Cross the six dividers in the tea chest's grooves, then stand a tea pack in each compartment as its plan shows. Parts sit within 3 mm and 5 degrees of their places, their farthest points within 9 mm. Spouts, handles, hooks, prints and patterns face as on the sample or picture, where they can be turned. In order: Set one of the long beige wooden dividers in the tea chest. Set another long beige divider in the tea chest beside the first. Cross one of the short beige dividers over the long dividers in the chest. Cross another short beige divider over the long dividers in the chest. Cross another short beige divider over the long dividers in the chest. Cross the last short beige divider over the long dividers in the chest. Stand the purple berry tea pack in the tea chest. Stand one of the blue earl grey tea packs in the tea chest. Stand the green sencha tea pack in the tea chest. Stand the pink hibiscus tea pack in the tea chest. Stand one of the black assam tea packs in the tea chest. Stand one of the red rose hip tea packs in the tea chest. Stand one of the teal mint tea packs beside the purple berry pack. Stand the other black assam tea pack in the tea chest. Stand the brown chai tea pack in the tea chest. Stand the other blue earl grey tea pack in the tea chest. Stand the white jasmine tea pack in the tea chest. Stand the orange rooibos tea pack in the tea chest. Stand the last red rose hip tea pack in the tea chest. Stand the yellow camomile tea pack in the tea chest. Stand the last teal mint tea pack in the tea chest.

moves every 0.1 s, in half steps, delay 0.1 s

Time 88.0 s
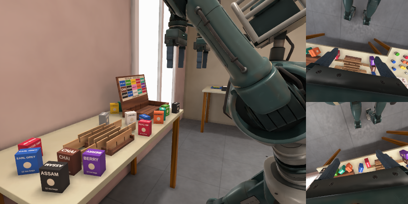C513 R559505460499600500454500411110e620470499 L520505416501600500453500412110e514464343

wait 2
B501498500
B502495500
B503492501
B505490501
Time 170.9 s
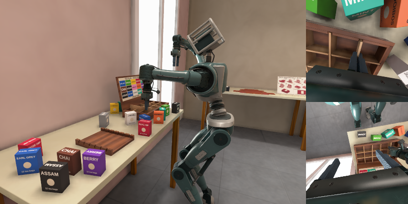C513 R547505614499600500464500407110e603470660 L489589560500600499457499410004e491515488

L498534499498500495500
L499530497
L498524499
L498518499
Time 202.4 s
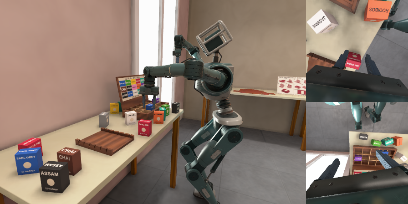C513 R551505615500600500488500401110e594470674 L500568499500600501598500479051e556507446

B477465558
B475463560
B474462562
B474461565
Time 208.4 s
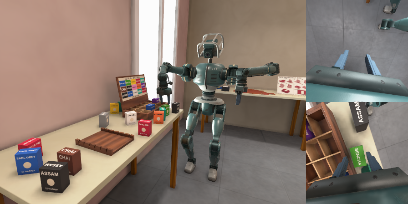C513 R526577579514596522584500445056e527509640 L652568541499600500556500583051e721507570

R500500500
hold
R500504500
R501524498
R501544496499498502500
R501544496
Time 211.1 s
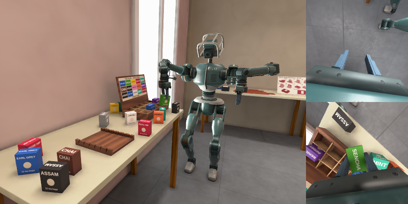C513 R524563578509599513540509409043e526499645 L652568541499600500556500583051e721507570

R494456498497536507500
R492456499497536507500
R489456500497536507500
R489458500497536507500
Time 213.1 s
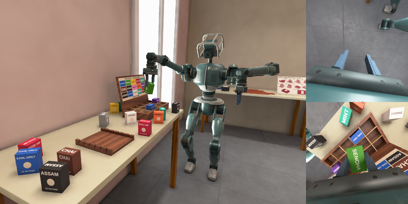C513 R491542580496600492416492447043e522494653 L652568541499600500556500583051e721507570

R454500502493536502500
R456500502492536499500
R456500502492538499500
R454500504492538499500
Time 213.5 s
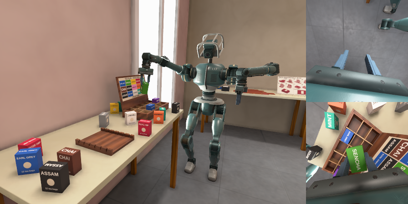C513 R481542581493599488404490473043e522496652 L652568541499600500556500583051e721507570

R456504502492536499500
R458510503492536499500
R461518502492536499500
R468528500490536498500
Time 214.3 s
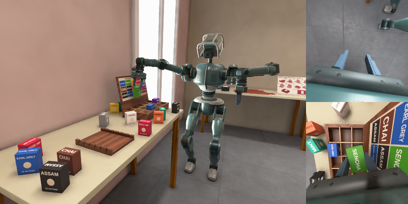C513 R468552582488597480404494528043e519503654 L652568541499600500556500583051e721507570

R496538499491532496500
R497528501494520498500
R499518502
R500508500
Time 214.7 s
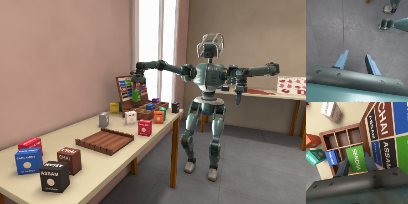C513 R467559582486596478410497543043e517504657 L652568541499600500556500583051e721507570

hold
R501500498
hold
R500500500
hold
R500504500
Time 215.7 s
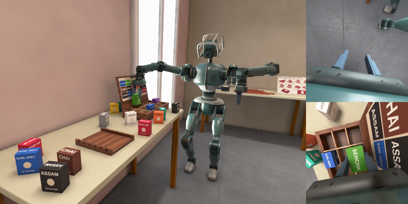C513 R467569581487596477410498543043e516509657 L652568541499600500556500583051e721507570

R497576501
R499554502
R500528500
R500512500
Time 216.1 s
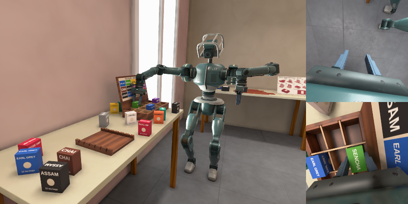C513 R467582581487596477410498543043e515515656 L652568541499600500556500583051e721507570

hold
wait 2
R501500498
R501504498500500500508
hold
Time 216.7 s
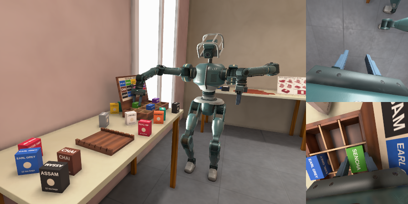C513 R467583581487596477410498543046e515515655 L652568541499600500556500583051e721507570

hold
hold
R500494500
R500470500
R500440500
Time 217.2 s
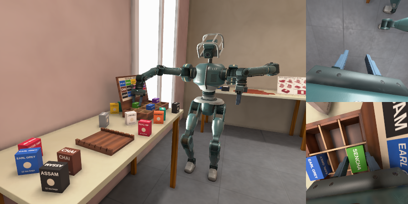C513 R467582581487596477410498543051e515514656 L652568541499600500556500583051e721507570

R500414500
R499400502
R500394504
R503394508500500500529
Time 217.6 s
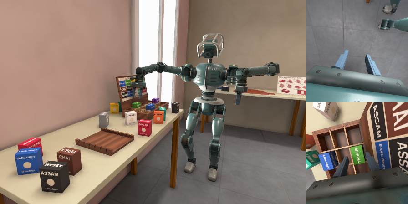C513 R467563581487596477410498543051e516505657 L652568541499600500556500583051e721507570

R509396521
R517400534
R518402543
R517402545
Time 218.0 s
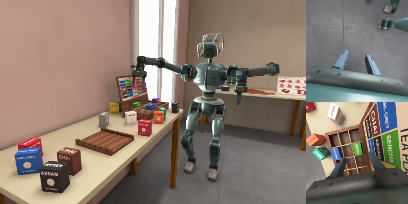C513 R470541587486596477410498543077e516495665 L652568541499600500556500583051e721507570

R513406550
R504412555
R489422567
R472434577
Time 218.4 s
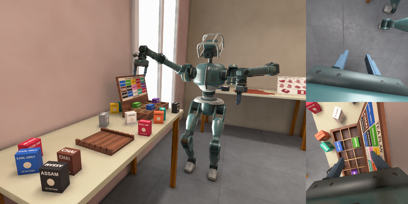C513 R472521598486596477410498543080e516487675 L652568541499600500556500583051e721507570

R457452584
R446470584503502499500
R438488583503504499500e495498524
R434502584503504499500
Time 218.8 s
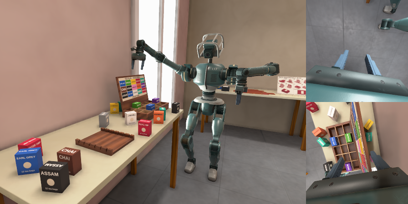C513 R462511616487597477410498544080e515486682 L652568541499600500556500583051e721507570

R436522583
R443542581501504498500
R456562571501504498500
R469576563
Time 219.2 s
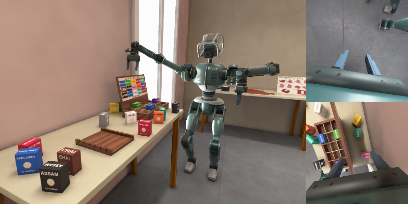C513 R450517634488597478411499546080e512492691 L652568541499600500556500583051e721507570

R482582551503502499500
R494582538
R501576526500504500500e490552550
R505568521e491550541
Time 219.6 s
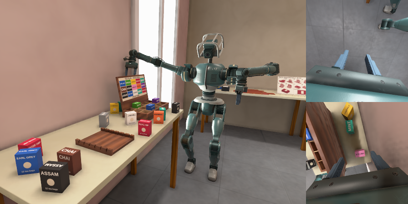C513 R447535644488597480412499547080e509502703 L652568541499600500556500583051e721507570

R505564519501502498500
R507564516
R509566514501502498500
R508566512
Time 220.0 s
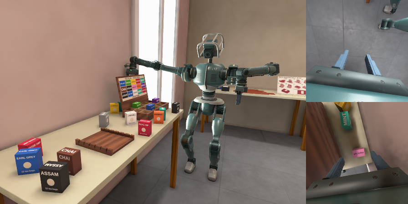C513 R448549648488597480413499549080e509509710 L652568541499600500556500583051e721507570

R507564509500502500500
R507566509502502501500
R505566508
R503566508501502498500
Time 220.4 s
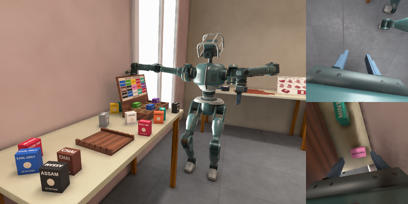C513 R449564650488597481413499550080e510514714 L652568541499600500556500583051e721507570

R502560505
R503548503
R502528501
R500512500
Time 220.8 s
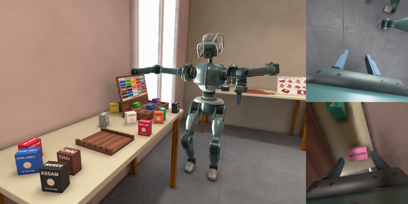C513 R450575651488598481414499551080e510516714 L652568541499600500556500583051e721507570

hold
hold
hold
hold
R499516497500502500500
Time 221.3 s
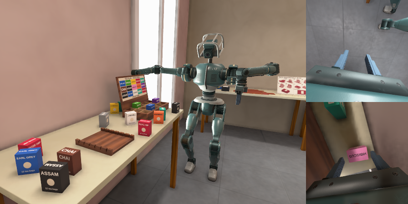C513 R450576651488598481414499551080e509516714 L652568541499600500556500583051e721507570

R497532497501504498500
R496540499
R497538501
R499530502
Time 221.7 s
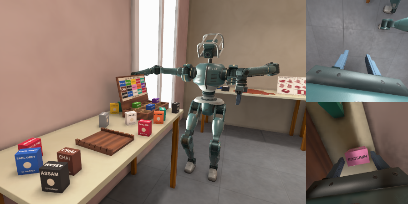C513 R449584650489598482415500552080e509517712 L652568541499600500556500583051e721507570

R500518500
hold
R500502500
R500500500500500500487
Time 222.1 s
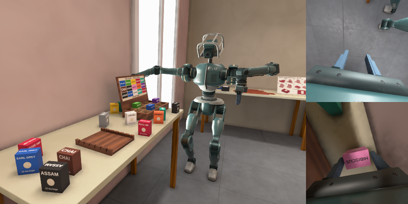C513 R449586650489598482415500552080e509518712 L652568541499600500556500583051e721507570

hold
R500500500
hold
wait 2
R500476500
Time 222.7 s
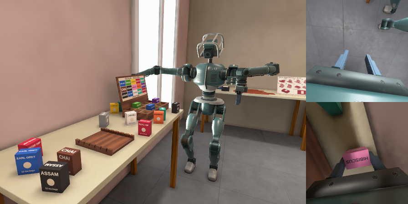C513 R449586650489598482415500552068e509518712 L652568541499600500556500583051e721507570

R500452500
R500436500
R500432500
R500434500
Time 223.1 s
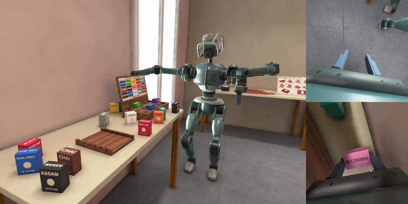C513 R449576651489598482415500552068e509516713 L652568541499600500556500583051e721507570

R499432497
R499432497
R498432499
R498434499
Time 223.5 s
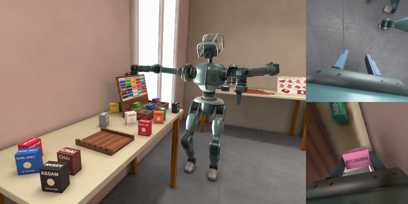C513 R449561650489598482415500552068e509514712 L652568541499600500556500583051e721507570

R499434497
R499432497
R499432497
R497434497
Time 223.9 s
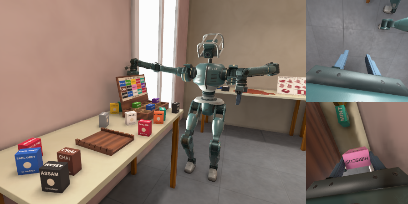C513 R449546650489598482415500552068e509509709 L652568541499600500556500583051e721507570

R497432497
R497426497
R500418496
R505408493502496501500
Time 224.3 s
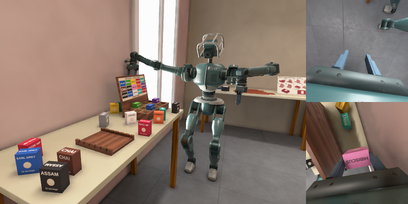C513 R448531649489598482415500552068e509503703 L652568541499600500556500583051e721507570

R512404490502492501500e512444457
R525406486504482501500
R536418484504470501500
R552432481506462500500
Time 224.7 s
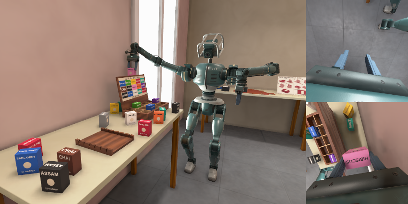C513 R452511647490598482410499543068e512492695 L652568541499600500556500583051e721507570

R565446480506462500500
R577464478504462500500
R584478477503462499500e505492526
R585498473503462499500e503498527
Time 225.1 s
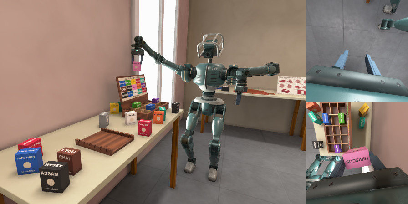C513 R467501642495599484401498516068e513489696 L652568541499600500556500583051e721507570

R585512468503462497500e499506519
R575528460503462497500e495512507
R564542452501462496500
R547556445501462498500
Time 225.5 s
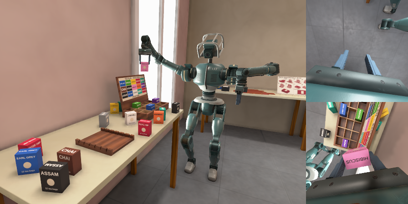C513 R484504635500599486401498488068e513491699 L652568541499600500556500583051e721507570

R532564444501462498500
R520568443501462498500
R511570442499462497500
R505570442499462497500
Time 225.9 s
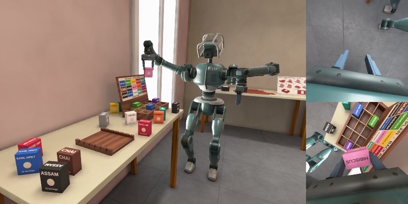C513 R490518622505599487408499460068e511494693 L652568541499600500556500583051e721507570

R502570445499462497500
R502570445499464497500
R502570445497464497500e500514455
R502572445497462497500e502516451
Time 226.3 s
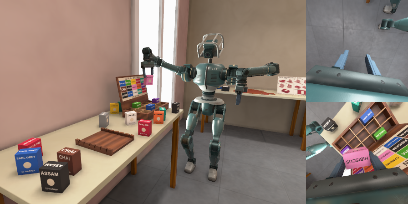C513 R490533610511599489423501436068e510498683 L652568541499600500556500583051e721507570

R501572447496462499500e502520449
R501572447496462499500
R502570449497464497500
R501564458495468496500
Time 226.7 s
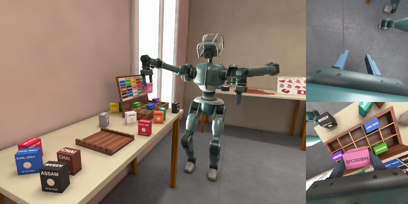C513 R490549598516598490444501417068e511503671 L652568541499600500556500583051e721507570

R501552470496476499500
R499534485498486499500
R500518494
hold
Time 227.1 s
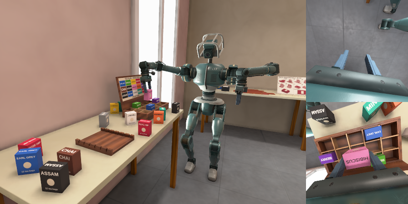C513 R490558593519598491458500409068e512507666 L652568541499600500556500583051e721507570

R499502502
R499502502
hold
hold
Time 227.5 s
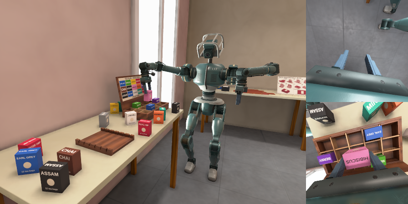C513 R491559593518598491457500410068e512508666 L652568541499600500556500583051e721507570

hold
R502526501
R501554503
R499580502500502500500
